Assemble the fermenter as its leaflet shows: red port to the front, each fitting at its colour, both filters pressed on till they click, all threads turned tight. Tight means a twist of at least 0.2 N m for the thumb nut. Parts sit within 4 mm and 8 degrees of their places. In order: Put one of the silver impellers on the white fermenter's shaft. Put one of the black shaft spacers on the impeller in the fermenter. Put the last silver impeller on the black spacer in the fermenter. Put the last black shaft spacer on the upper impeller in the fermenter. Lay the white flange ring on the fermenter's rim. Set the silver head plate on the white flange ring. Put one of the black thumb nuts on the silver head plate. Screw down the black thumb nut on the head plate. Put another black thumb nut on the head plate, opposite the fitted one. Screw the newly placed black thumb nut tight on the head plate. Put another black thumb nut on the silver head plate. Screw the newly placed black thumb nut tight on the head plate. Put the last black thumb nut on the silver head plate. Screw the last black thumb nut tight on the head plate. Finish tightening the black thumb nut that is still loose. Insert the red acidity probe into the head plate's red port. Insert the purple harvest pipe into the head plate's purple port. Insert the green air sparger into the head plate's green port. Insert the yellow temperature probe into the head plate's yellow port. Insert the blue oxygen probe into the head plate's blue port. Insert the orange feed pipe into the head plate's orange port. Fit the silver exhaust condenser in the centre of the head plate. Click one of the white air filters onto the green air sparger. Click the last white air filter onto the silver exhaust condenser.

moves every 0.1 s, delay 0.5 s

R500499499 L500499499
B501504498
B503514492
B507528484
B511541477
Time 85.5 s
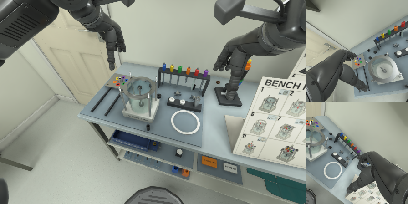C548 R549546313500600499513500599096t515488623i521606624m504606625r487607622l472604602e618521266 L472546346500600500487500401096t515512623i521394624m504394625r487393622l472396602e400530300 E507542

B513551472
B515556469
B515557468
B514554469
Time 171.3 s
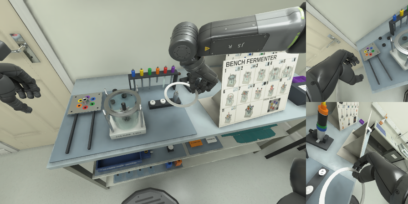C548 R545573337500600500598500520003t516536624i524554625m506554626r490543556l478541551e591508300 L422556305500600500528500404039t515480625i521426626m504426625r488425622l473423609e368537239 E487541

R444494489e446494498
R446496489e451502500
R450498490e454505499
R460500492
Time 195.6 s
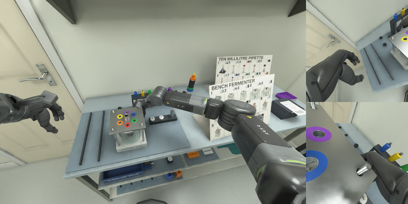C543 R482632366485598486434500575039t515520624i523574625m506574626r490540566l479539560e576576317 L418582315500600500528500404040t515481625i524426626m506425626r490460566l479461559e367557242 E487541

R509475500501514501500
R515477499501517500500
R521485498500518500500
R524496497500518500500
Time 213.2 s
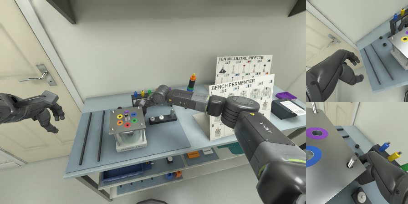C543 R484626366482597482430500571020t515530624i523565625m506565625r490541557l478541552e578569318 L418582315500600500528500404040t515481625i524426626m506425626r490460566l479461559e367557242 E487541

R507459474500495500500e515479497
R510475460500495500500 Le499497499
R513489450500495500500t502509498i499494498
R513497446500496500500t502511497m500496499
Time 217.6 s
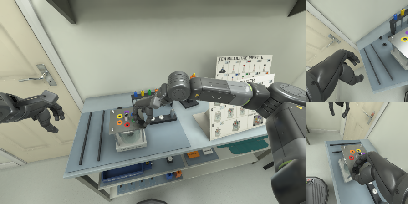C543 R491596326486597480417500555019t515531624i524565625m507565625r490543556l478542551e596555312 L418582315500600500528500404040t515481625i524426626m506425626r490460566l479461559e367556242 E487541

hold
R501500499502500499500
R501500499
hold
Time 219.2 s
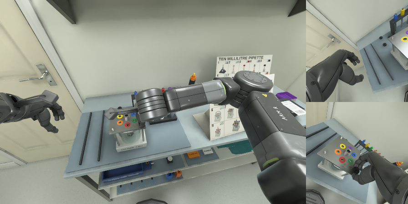C543 R491596326499600499488501599018t515531624i524564625m506565625r490543556l478542551e572550322 L418582315500600500528500404040t515481625i524426626m506425626r490460566l479461559e367556242 E487541

R501499499500520500500
hold
hold
hold
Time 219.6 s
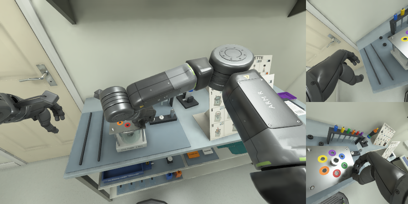C543 R491597326499600499565501576018t515531624i524565625m506565625r490543556l478542551e550531322 L418582315500600500528500404040t515481625i524426626m506425626r490460566l479461559e367556242 E487541

R500500499500498500500t502508498i499495499m500496499
R501500499500495500500t500501500i500499500m500499500e499492497
R501500499500489500500t500499500i500501500m500501500e498485494
R501500499500481500500t500498500i500501500m500502500
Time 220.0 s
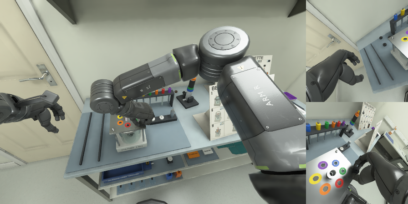C543 R491596326500600500589501547018t516531624i524565625m506565625r490543556l478542551e542524319 L419582315500600500528500404040t515481625i524426626m506425626r490460566l479461559e368556242 E487541

R501499500500467500500t500498500i500502500m500502500
R501499500500453500500t500497500i500502500m500502500
R502499500500445501500i500503500m500503500e539496502
R503499499500443501500i500501500m500501500
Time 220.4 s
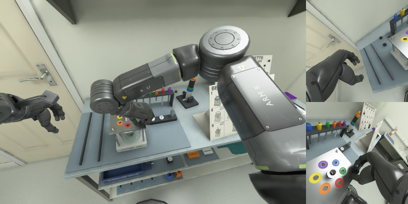C543 R491596326500600500587500549019t516531624i524565625m506565625r490543556l478542551e542523318 L419582315500600500528500404040t515481625i524426626m506425626r490460566l479461559e367556242 E487541

R502499500501444501500t499497500m500501500r500498504l500498504
R502499500501446500500r500499503l500499503
R501498499501465500500i500501500m501501500r500498507l501498506
R501498499500485501500r500500504l501499503
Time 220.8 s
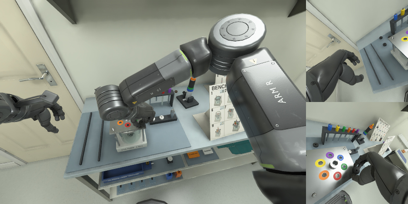C543 R491597326500600500559500581024t516528624i524568625m506567625r490543556l478542551e548518317 L419582315500600500528500404040t515481625i524426626m506425626r490460566l479461559e368556242 E487541

Rt500499500r500500504l500500502
Rr500500502l500500502
Rr500500502l501499502
R498500503l501499503
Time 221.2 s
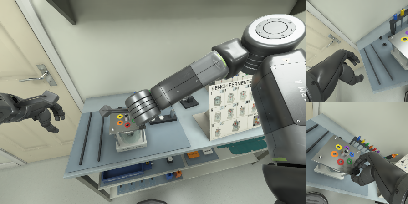C543 R491597326500600500486500599029t515525624i524569625m506569625r490542559l478540553e567518317 L419582315500600500528500404040t515481625i524426626m506425626r490460566l479461559e367556242 E487541

R491500508r500500502
R486500512r500499501
R487500515t500501500r500499501
R494500516t500504500
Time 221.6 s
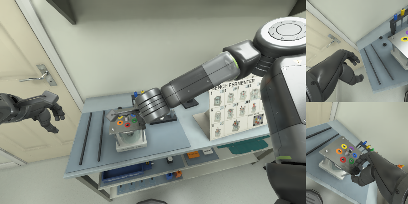C543 R491597326500600500473500596031t515524624i524570625m506570625r490541563l478540557e571519317 L418582315500600500528500404040t515481625i524426626m506425626r490460566l479461559e367556242 E487541

R502499517t499507499
R510499515t498508499
R516500511t496507499
R519500504t492504499
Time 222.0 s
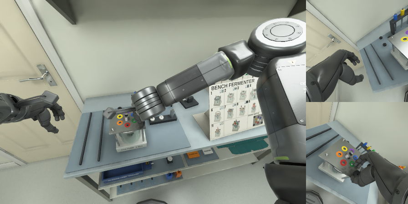C543 R488597329500600499473500596035t515520625i524570625m506570625r490541566l479539560e568520318 L418582315500600500528500404040t515481625i524426626m506425626r490460566l479461559e367556242 E487541

R520501495t491499500
R515501487t492495500
R509500483t495492501
R501500482t498490502
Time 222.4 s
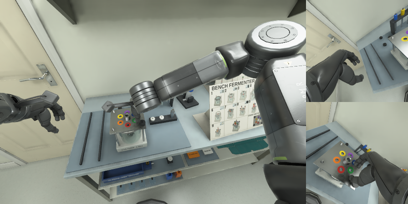C543 R487597335499600500473500596029t521526624i524570625m506570625r490540566l479539560e571521318 L419582315500600500528500404040t515481625i524426626m506425626r490460566l479461559e368556243 E487541

R494500483t501490502
R488500488t504491502
R484499494t507494501e480497502
R485499502t509498501e483496501
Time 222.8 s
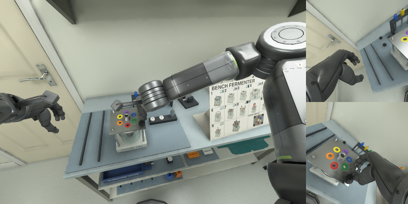C543 R492597334499600500474500596022t513533623i524570625m506570625r490540566l479539560e574521316 L419582315500600500528500404040t515481625i524426626m506425626r490460566l479461559e367556242 E487541

R487499509t509503500e487498501
R493499514t507506500e495501501
R501499517t504509499e504504501
R509500514t501508499
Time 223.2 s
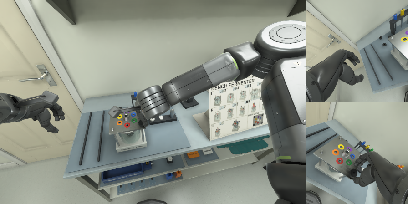C543 R491597329499600500473500596034t507521624i524570625m506570625r490540566l479539560e571520317 L418582315500600500528500404040t515481625i524426626m506425626r490460566l479461559e367556242 E487541

R515499510t498508499
R518499503t494506499
R519500496t492502500
R516501488t490497501
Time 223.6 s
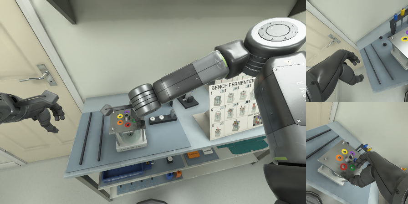C543 R486597332500600500473500596038t518517625i524570625m506570625r490540566l479539560e567520318 L418582315500600500528500404040t515481625i524426626m506425626r490460566l479461559e368556242 E487541

R510501483t491492502
R502501480t493488502
R494500481t497486502
R488500486t501487502
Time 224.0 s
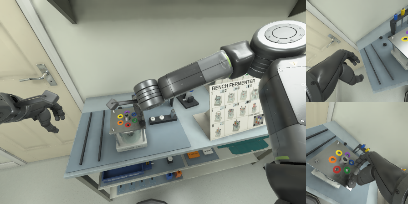C543 R490596336499600500474500596025t523530623i524570625m506570625r490540566l479539560e572520317 L419582315500600500528500404040t515481625i524426626m506425626r490460566l479461559e368556242 E487541

R483499494t505491501
R484499502t508496501
R487499509t509501501
R494499514t508505500
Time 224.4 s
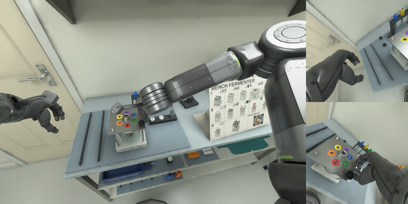C543 R493597331499600500474500596023t510532623i524570625m506570625r490540566l479539560e574520316 L418582315500600500528500404040t515481625i524426626m506425626r490460566l479461559e367556242 E487541

R501499516t505509500
R508500515t502512499
R514500512t498513499
R518500505t494512498e514497496
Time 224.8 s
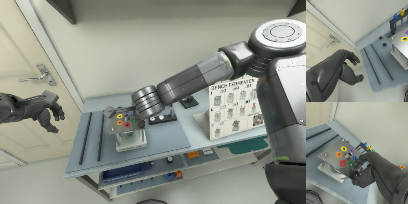C543 R487597330500600500473500596041t511514625i524570625m506570625r490540566l479539560e567520318 L418582315500600500528500404040t515481625i524426626m506425626r490460566l479461559e367556242 E487541

R520500497t492506499e514495495
R517500488t490500500e509497496
R510500483t490494501e504498498
R502501481t492490502e496498500
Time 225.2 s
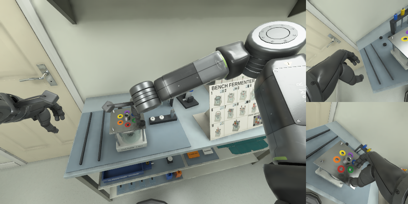C543 R487597335499600499473500596036t524519625i524570625m506570625r490540566l479539560e570521318 L419582315500600500528500404040t515481625i524426626m506425626r490460566l479461559e368556243 E487541

R494501481t496487503e489499502
R488500486t501486503e484500503
R483500493t506488502
R483499502500500500500t509494501
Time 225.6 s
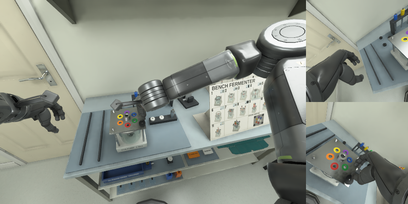C543 R492596334499600500474500597020t518535622i524570625m506570625r490540566l479539560e574520316 L419582315500600500528500404040t515481625i524426626m506425626r490460566l479461559e368556242 E487541

R487499509t510500501
R493499514t508505500
R501499516t506509500
R508499516t502512499
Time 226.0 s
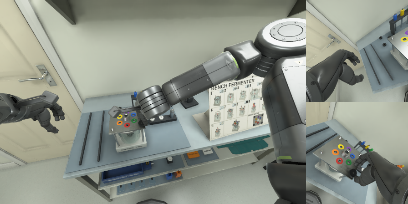C543 R491597329500600500473500596031t505524624i524570625m506570625r490540566l479539560e571519317 L418582315500600500528500404040t515481625i524426626m506425626r490460566l479461559e367556242 E487541

R515499513t499512499
R521500507t494511498
R526500499t492505499
R523500488t491500500
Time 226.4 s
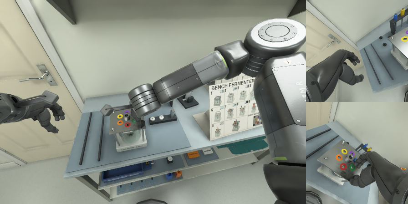C543 R486597332500600499473500596042t517513625i524570625m506570625r490540566l479539560e567520318 L418582315500600500528500404040t515481625i524426626m506425626r490460566l479461559e368556242 E487541

R513500478t494496501
R500500475t498495501
R489500477
R486500484t501497500
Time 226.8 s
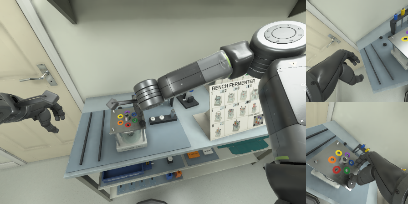C543 R490597336500600500474500596027t523528624i524570625m506570625r490540566l479539560e572521317 L419582315500600500528500404040t515481625i524426626m506425626r490460566l479461559e368556242 E487541

hold
R499500498
hold
hold
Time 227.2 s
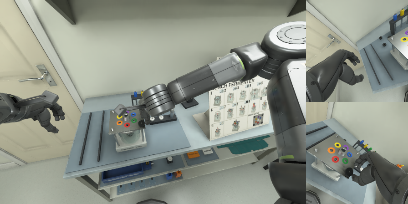C543 R494597329499600500473500596029t514526624i524570625m506570625r490540566l479539560e573520317 L418582315500600500528500404040t515481625i524426626m506425626r490460566l479461559e367556242 E487541

R507485501t500497500i500503500m500503500 L509499510
R515473504500501500500t500495500i500504500m500504500e521483488 L516501522500502499500
R532470510500503500500i500504500m500504500 L522506531500507498500
R547477514500505500500 L524511534500512496500
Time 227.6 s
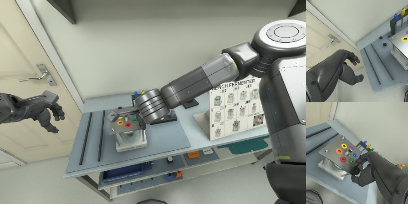C543 R491597326500600500473500596031t515524624i524570625m506570625r490540566l479539560e571520317 L418582315500600500528500404040t515481625i524426626m506425626r490460566l479461559e368556242 E487541

R556482516500506500500 L526516537501514495500
R557485516500506500500 L528519540501514495500
R556488516500507499500e551509472 L529520542501513496500
R553490515500507499500e545509471 L529520542501511496500
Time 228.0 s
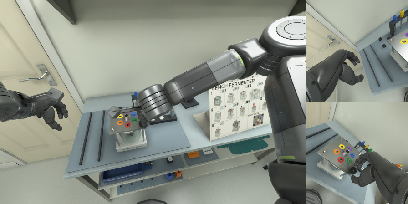C543 R494592327500600500474500597036t515522624i524572625m507572625r490540566l479539560e575517315 L421582319501600500527500404040t515481625i524426626m506425626r490460566l479461559e369557248 E487541

R545494513500505499500 L528521542501511496500
R535498510500503500500 L528522543501511496500
R520500505 L528521543501511496500
R508500502 L528521543501511496500
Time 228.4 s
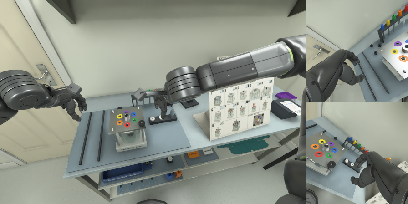C543 R513584333499600500481500598040t515519624i524574625m507574625r490540566l479539560e596517305 L431588334507600499510498401040t515481625i524426626m506425626r490460566l479461559e374562258 E487541

L527522541501513495500
R499499499 L525525540501514495500
L523529535501512495500
L521534531501509496500
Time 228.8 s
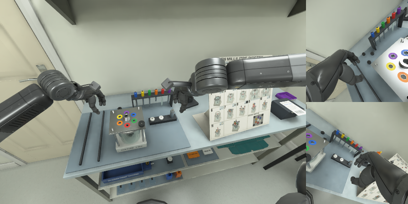C543 R532583338500600500488500599040t515519624i524574625m507574625r490540566l479539560e611522295 L443597351512599497494498400040t515481625i524426626m506425626r490460566l479461559e384568271 E487541

L517541525502505498500
L512545519
L506542510501500500500e519514505
L502534505
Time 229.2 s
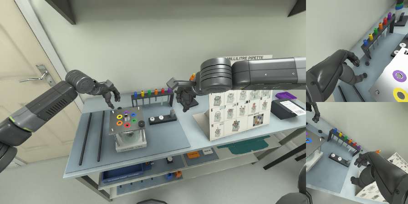C543 R534583339500600500488500599040t515519624i524574625m507574625r490540566l479539560e613524293 L455607367517598494476498403040t515481625i524426626m506425626r490460566l479461559e397572282 E487541

L500519501
hold
hold
hold
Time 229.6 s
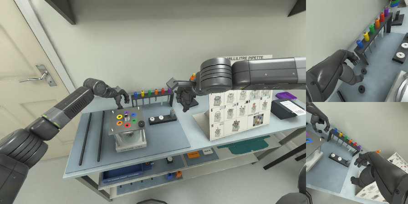C543 R534583338500600500489500599040t515519624i524574625m507574625r490540566l479539560e613523293 L462623378520598493468499405040t515481625i524425626m506425626r490460566l479461559e411578288 E487541

L499500499
R498499499
L499499499
hold
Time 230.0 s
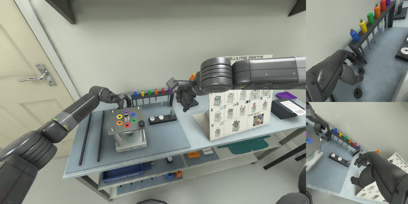C543 R534583338500600500489500599040t515519624i524574625m507574625r490540566l479539560e613523293 L463632379520598493468500405040t515481625i524425626m506425626r490460566l479461559e414581288 E487541

hold
L499507499
L499516499
L500521499
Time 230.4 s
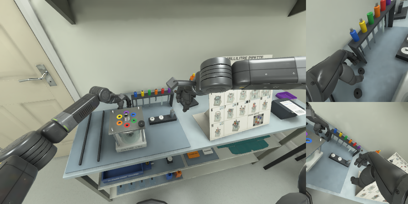C543 R533583338500600500488500599040t515519624i524574625m507574625r490540566l479539560e613523293 L463632379520598493468500405040t515481625i524425626m506425626r490460566l479461559e414581288 E487541

L500517499
L499509499
L499503499
hold
hold
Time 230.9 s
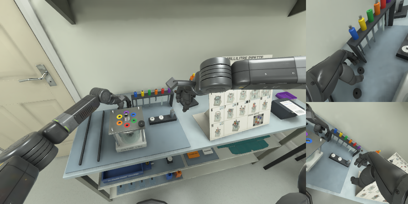C543 R533583338500600500489500599040t515519624i524574625m507574625r490540566l479539560e613523293 L463635379520598493468500405040t515481625i524425626m506425626r490460566l479461559e415582288 E487541

hold
hold
L498499498
hold
hold
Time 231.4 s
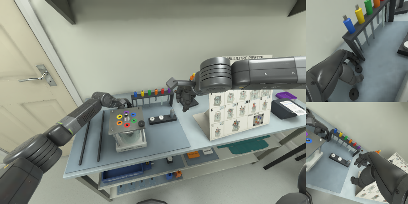C543 R533583338500600500489500599040t515519624i524574625m507574625r490540566l479539560e613523293 L463640380520598494468500405040t515481625i524425626m506426625r490460566l479461559e417584288 E487541

L498500499
hold
Lm499501500
Lt500493500i500506500m499506500
Lt500488500i500512500m500511500
Lt500488500i500513500m500512500
Lt500495500i500507500m500511500
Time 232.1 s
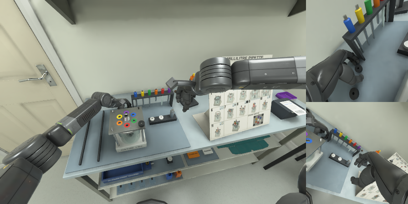C543 R533583338500600500489500599040t515519624i524574625m507574625r490540566l479539560e613523293 L463640379520598494468500405041t515481625i524425626m507425625r490460566l479461559e416584287 E487541

Lt500501500i499501500m500506500
Lt501496498i499505498m500500499
Lt501489497i499508498m500502498r500499498l500500498
Lt502483495i499510497m499504497r500500497
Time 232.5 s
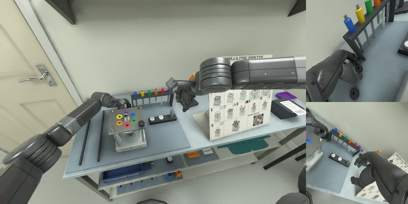C543 R533583338500600500489500599040t515519624i524574625m507574625r490540566l479539560e613523293 L462640380520598494468500405023t515472625i524435626m507433626r490460566l479461559e416584287 E487541

Lt502483495m499506498l501500497
Li498510497r500500497
L500499499t502490498i498508498m500502500r500500497l501499498
Lr500500497l500500498
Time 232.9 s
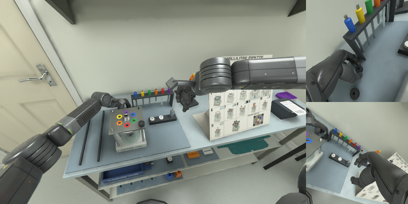C543 R533583338500600500488500599040t515519624i524574625m507574625r490540566l479539560e613523293 L462640379520598494468500405021t515472624i524436626m507436625r490460566l479461559e416584287 E487541

Lt502488497i498509497m500503499r500500497l500500498
L500497499t503485496i498511497l500500498
L500486499500499500500t503484495m500504498r500499497l500499498
L499472499500497500500t502489497i499508497m500502499l500499498
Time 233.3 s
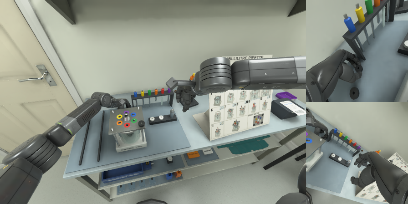C543 R533583338500600500489500599040t515519624i524574625m507574625r490540566l479539560e613523293 L462640379520598493468500405018t514470624i524436626m506438625r490460562l479460556e416584287 E487541

R499498498 L499456499501490500500l500499498
L499447498500484500500i498509497r499499499e483478501
L500442498500481500500r499499499l500499499e486475503
L500443497500480500500t503487497i498510498m500503499e491475505
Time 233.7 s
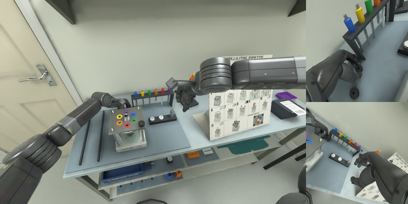C543 R533583338500600500489500599040t515519624i524574625m507574625r490540566l479539560e613523293 L462638379520598493469500405018t514470624i524436626m506438625r490460559l479460553e416584287 E487541

L500444496500480500500t503486496i498511497m500504499r500499499
L499445495500480500500t503485495r500498499
R499499499 L499449494500480499500i498512496
L499451493500479499500m500504498
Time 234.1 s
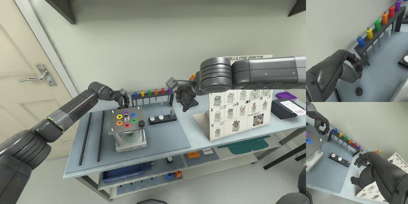C543 R533582338500600500489500599040t515519624i524574625m507574625r490540566l479539560e613523293 L462622379520598497483500401018t514470624i524436626m506437625r490459557l478459552e411579287 E487541

L498455491499480500500
L498458488499480500500e505476507
L498457483500480500500e504475506
L497458477500480500500e502477504
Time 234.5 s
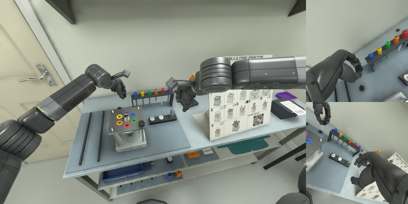C543 R533582338500600500489500599040t515519624i524574625m507574625r490540566l479539560e613523293 L462601378520598503511500401018t514470624i524436626m506437625r490457556l478458551e408569289 E487541

L495465467500480500500e498483501
L494474458499480500500e494487498
L493489455499480500500e488488494
L493502456499480500500e487487493
